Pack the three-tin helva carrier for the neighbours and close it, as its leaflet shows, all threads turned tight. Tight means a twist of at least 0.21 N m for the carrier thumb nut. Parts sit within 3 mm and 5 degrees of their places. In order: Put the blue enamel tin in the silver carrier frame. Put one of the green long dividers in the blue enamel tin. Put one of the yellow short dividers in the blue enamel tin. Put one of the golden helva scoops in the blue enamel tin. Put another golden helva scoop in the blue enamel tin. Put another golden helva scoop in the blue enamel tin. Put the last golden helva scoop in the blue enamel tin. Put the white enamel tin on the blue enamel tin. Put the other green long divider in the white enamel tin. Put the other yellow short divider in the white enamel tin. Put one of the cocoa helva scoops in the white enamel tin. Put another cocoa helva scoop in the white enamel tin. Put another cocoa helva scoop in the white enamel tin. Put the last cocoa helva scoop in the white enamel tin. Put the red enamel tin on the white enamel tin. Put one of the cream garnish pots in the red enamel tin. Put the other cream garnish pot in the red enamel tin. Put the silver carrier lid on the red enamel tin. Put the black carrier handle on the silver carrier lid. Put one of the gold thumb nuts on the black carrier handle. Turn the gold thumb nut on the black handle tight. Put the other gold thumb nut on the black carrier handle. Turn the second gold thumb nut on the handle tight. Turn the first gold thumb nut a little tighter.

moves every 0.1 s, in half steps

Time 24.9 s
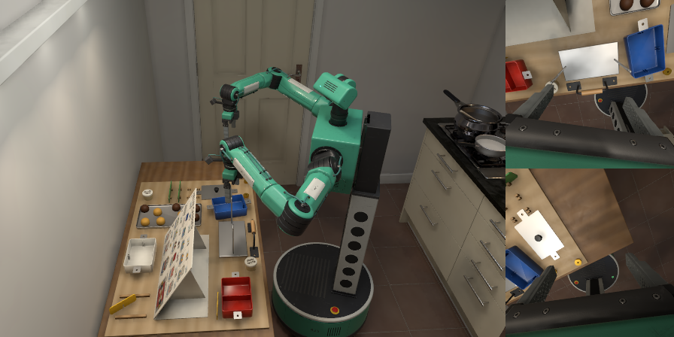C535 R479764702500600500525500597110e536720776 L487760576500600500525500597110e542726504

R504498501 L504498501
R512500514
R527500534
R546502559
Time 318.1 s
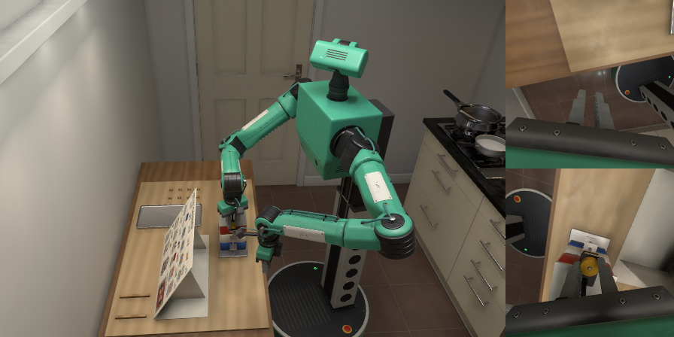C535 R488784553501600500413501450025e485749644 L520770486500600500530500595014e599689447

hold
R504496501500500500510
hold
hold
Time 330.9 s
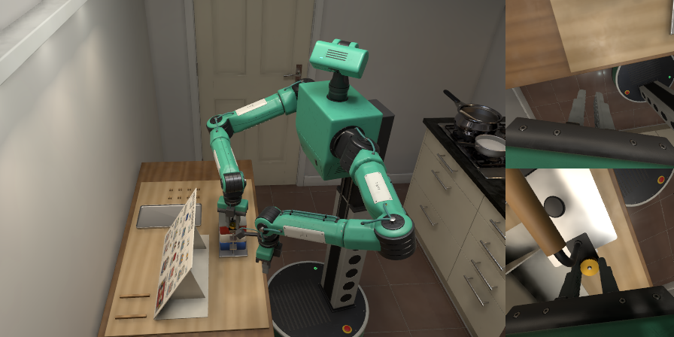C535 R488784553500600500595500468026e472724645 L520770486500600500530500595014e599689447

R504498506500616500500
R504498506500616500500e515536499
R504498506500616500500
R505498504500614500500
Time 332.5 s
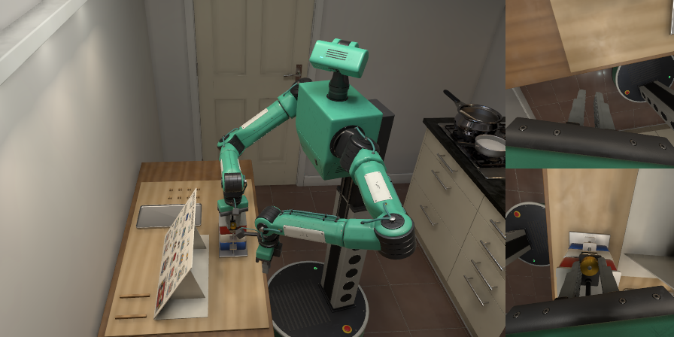C535 R488784553500600500405500467027e484747645 L520770486500600500530500595014e599689447

R504498501500500500508
R504498501
hold
R501498503500496500500
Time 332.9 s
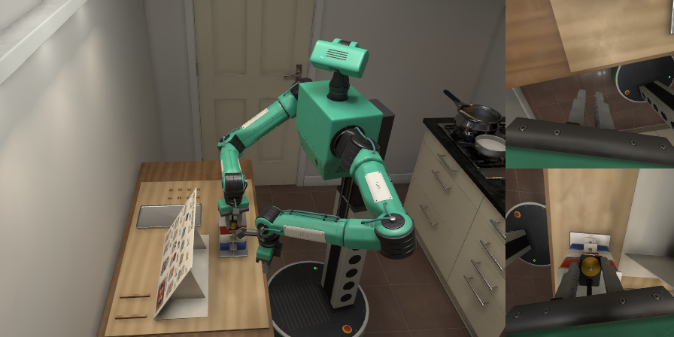C535 R489784553500600500406500467034e484747644 L520770486500600500530500595014e599689447

R501494503500480500500
R502488501498460499500
R503482499498436499500
R501480496500414500500
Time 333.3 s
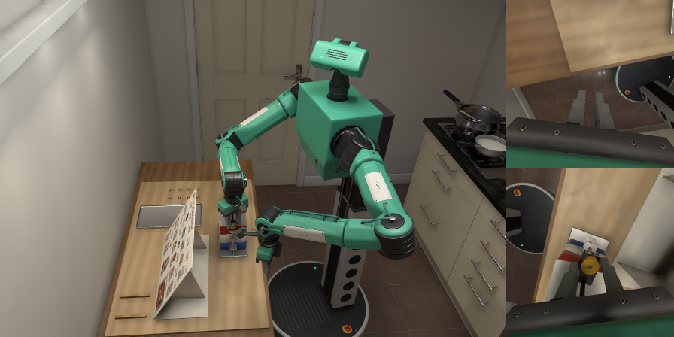C535 R489781553500600500423500436034e481744645 L520770486500600500530500595014e599689447

R501484496500398500500
R502490494500388500500e482464492
R503496499500382500500
R502498501500382500500
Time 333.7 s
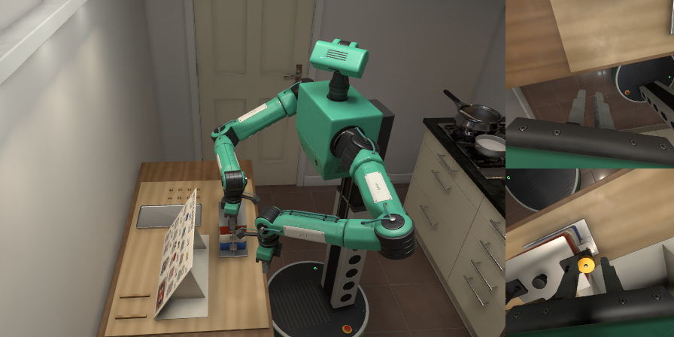C535 R489780551500600500495500400034e477736643 L520770486500600500530500595014e599689447

R501498504500382500500
R503498503501382498500
R503498503501382498500
R501498503500382500500
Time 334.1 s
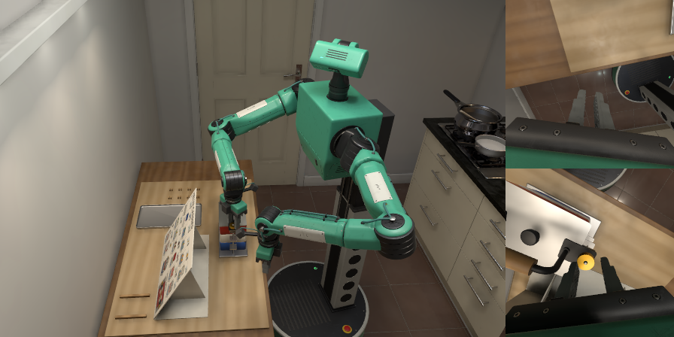C535 R489780552500600501573500432034e474728643 L520770486500600500530500595014e599689447

R501498503498382499500
R501496503498382499500
R501496503500382500500
R501498503500384500500
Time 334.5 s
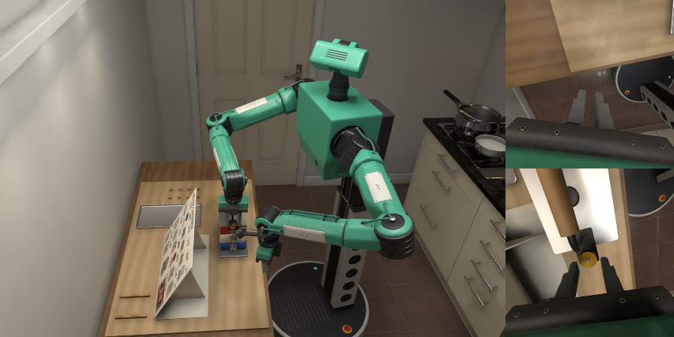C535 R489780551500600500599500512034e471721643 L520770486500600500530500595014e599689447

R501498503501382498500e496480494
R501498504501382498500
R501498503500382500500
R501498503500382500500
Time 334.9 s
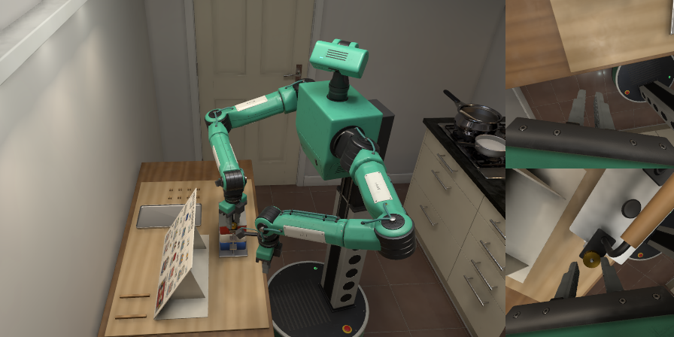C535 R489780552500600500556500583034e470716642 L520770486500600500530500595014e599689447

R501498503500382500500
R501498503499384497500
R503498505501382498500
R500498506500384500500
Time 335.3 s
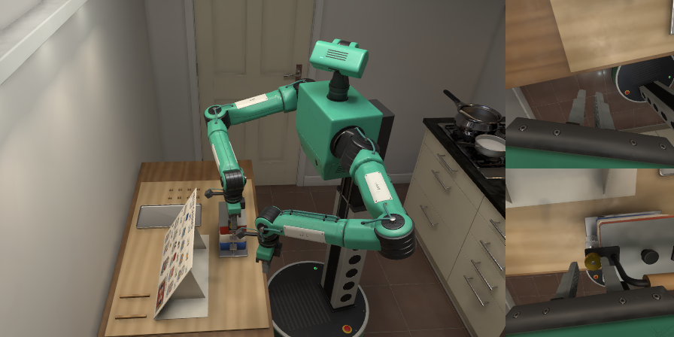C535 R489780552500600500473500596034e469712642 L520770486500600500530500595014e599689447

R501506509500394500500
R501514511500408500500
R501516511500426500500
R502514507500446500500
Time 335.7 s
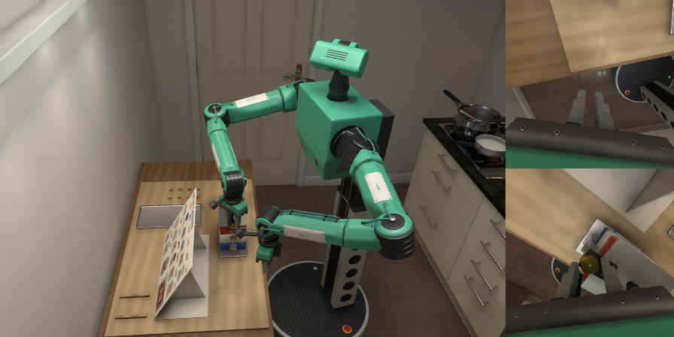C535 R489783553500600500422500562034e469710642 L520770486500600500530500595014e599689447

R501506503500470500500
hold
hold
hold
R501498504498500499465
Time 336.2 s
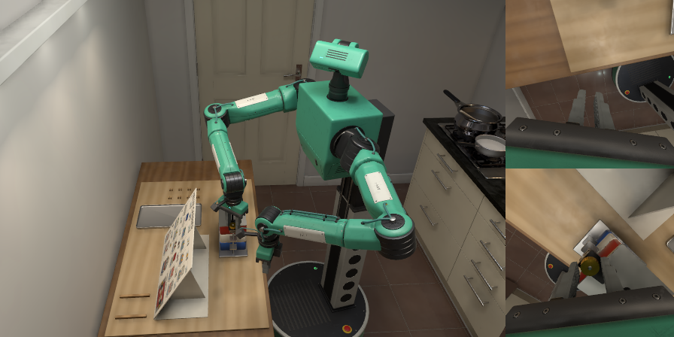C535 R489784553500600500417500555034e469710642 L520770486500600500530500595014e599689447

R501498504498504499500
R501500504500520500500
R501500503500538500500
R501500503500562500500
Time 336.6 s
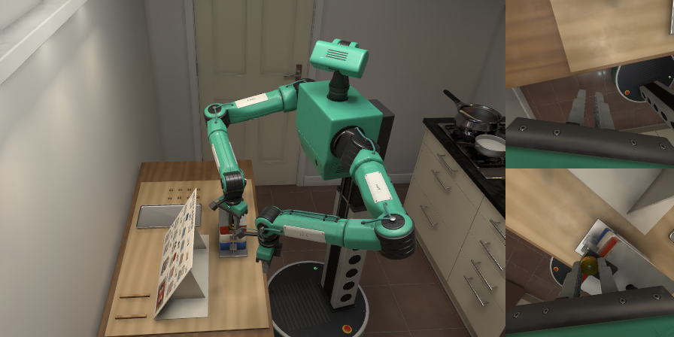C535 R489784553500600500425501566025e469711643 L520770486500600500530500595014e599689447

R501500503500584500500
R501500504500602500500e504526506
R501500504500610500500
R501500504500614500500
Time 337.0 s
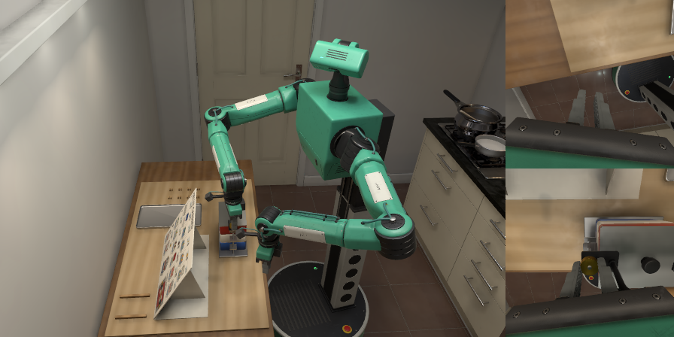C535 R489784553500600500485500599025e470715644 L520770486500600500530500595014e599689447

R501500504500616500500
R501500504500616500500
R501500504500616500500
R501500504500616500500
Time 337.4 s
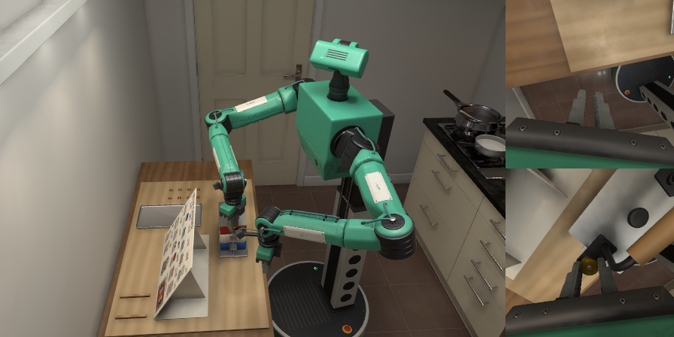C535 R489784553500600499565500576025e471719645 L520770486500600500530500595014e599689447

R500500506500616500500
R502500507500616500500
R502500507500616500500
R502500507500616500500
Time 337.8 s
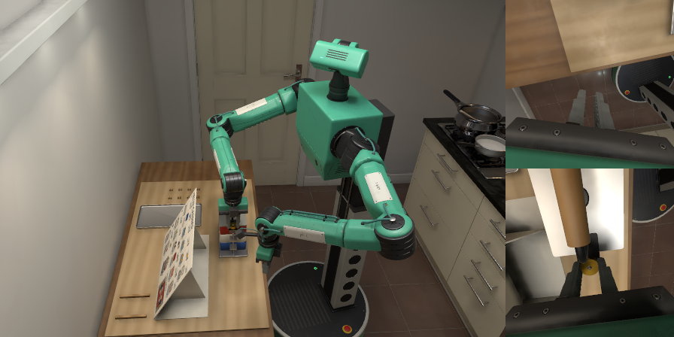C535 R488784553500600499600500502025e472725645 L520770486500600500530500595014e599689447

R502500507500616500500e515538500
R504500506500616500500
R504500506500616500500
R504500506500616500500
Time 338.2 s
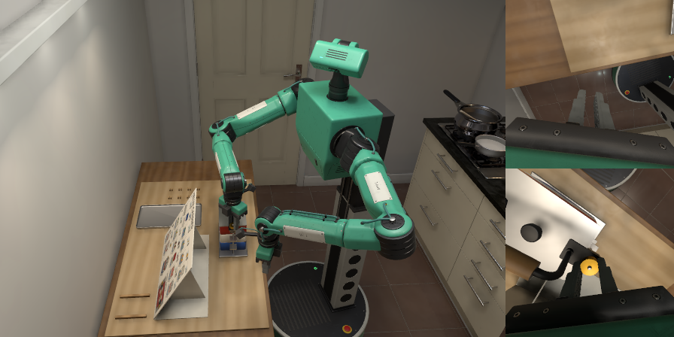C535 R488784553500600500567500426025e475732646 L520770486500600500530500595014e599688447

R504500506500616500500
R504500506500616500500
R505500504500616500500
R505500504498616499500
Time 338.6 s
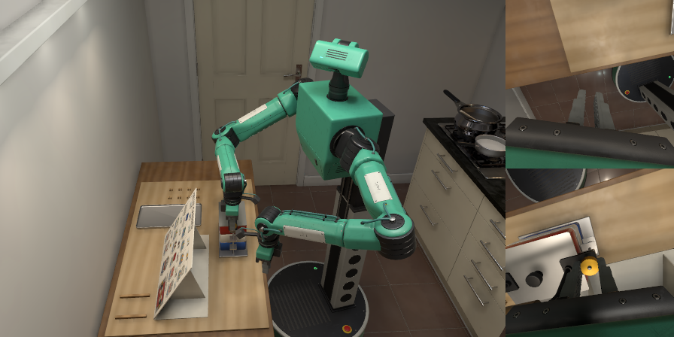C535 R488784553500600500488500401025e478739646 L520770486500600500530500595014e599688447

R505500504498614499500
R505500504500608500500
R505500504500600500500
R506500502498582499500
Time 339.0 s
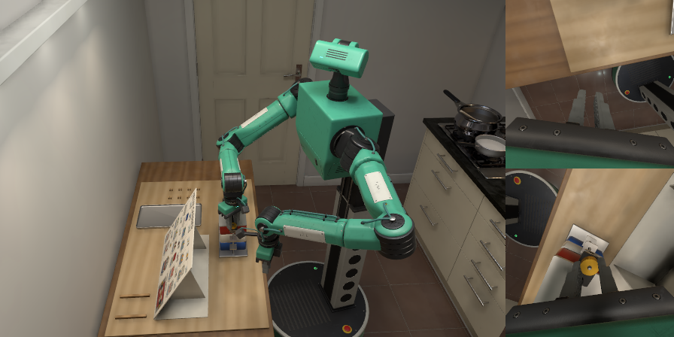C535 R488784553500600500421500439025e483747645 L520770486500600500530500595014e599688447

R506500502498564499500
R504500501498536499500
R504500501500512500500
hold
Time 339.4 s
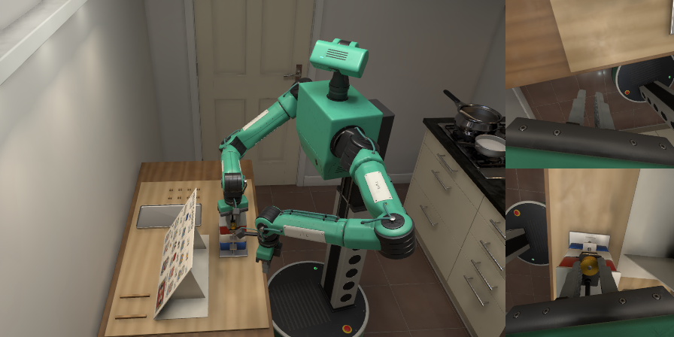C535 R488784553500600500406500466025e486750644 L520770486500600500530500595014e599688447

hold
R504500501500500500510
hold
hold
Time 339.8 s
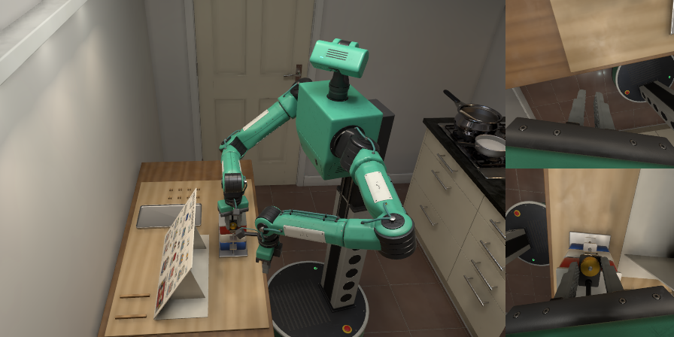C535 R488784553500600500406500466035e486750644 L520770486500600500530500595014e599689447

hold
R501494503498490499500
R501490503498472499500
R502486501500450500500
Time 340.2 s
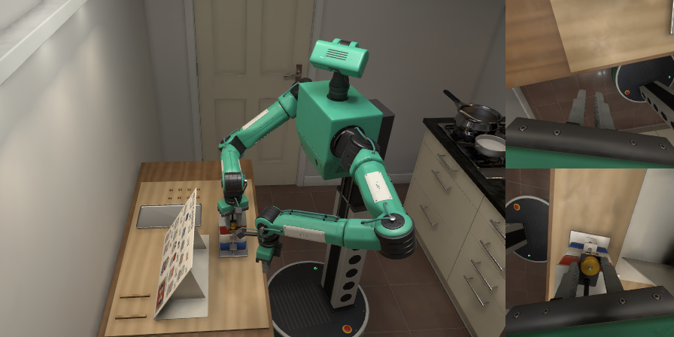C535 R488783553500600499412500453035e485749645 L520770486500600500530500595014e599688447

R503482499500426500500
R501482496500408500500e466444495
R501488496500394500500e462434494
R501492498500388500500
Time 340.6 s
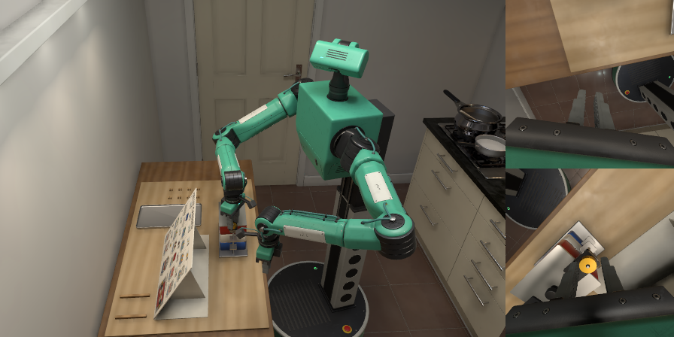C535 R489781552500600500463500407035e478738644 L520770486500600500530500595014e599689447

R503496499500386500500
R502498501500384500500
R501498503498384499500
R501498503498384499500
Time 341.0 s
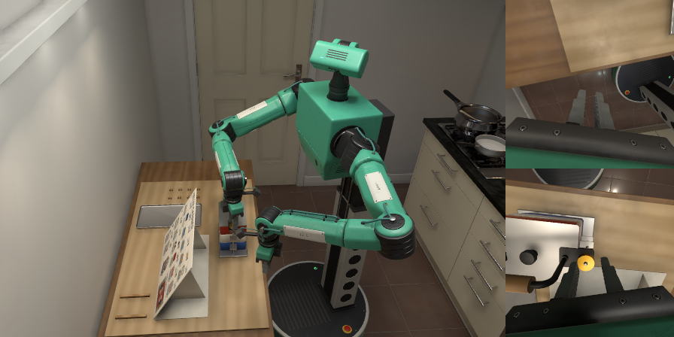C535 R488780551500600500545500411035e474730644 L520770486500600500530500595014e599689447

R501498503500384500500
R503498503500384500500
R501496503500384500500
R501498504500384500500
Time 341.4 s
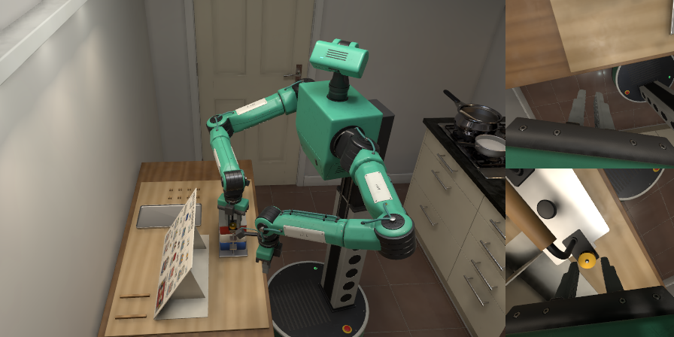C535 R488780551500600500597500475035e472723643 L520770486500600500530500595014e599689447

R501498503500386500500
R501498503500386500500
R501498503500384500500
R501498503500384500500
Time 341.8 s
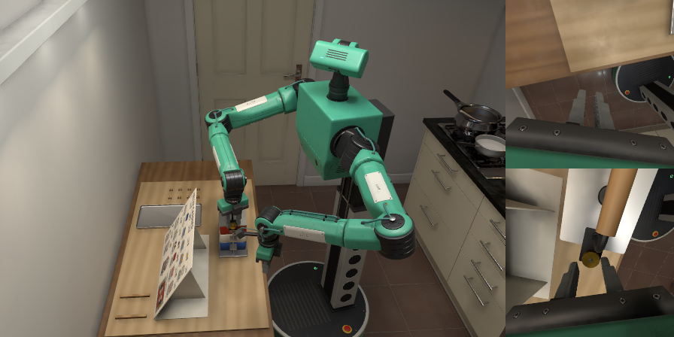C535 R488780552500600500583500556035e470717643 L520770486500600500530500595014e599689447

R503498503500384500500
R501496503501384498500e498490499
R501498503501384498500
R501500503500384500500
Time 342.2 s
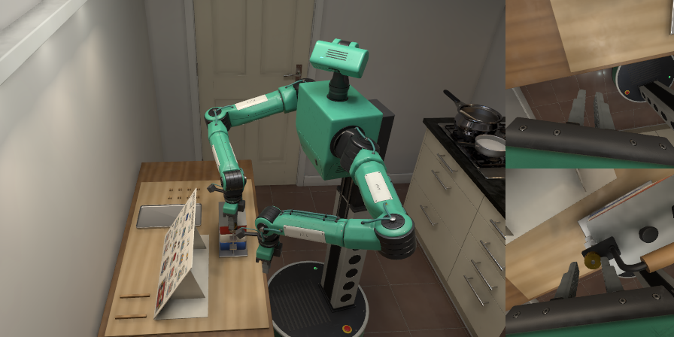C535 R489780552500600500512500599035e470714642 L520770486500600500530500595014e599689447

R501498503500384500500
R503498505500386500500
R501500509500386500500
R501506511500392500500
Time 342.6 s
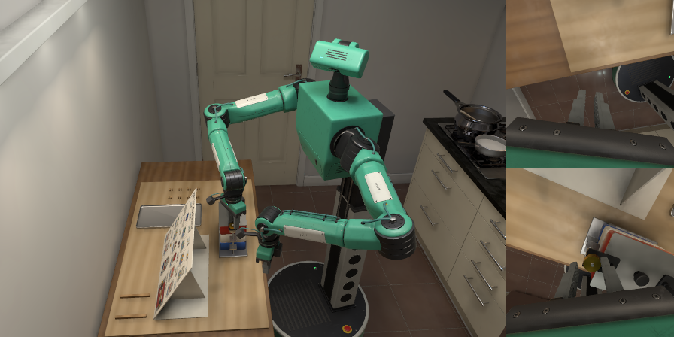C535 R489781552500600500434500576035e469710642 L520770486500600500530500595014e599689447

R501512511500402500500
R501514509500420500500
R501512504500438500500
R501508504500460500500
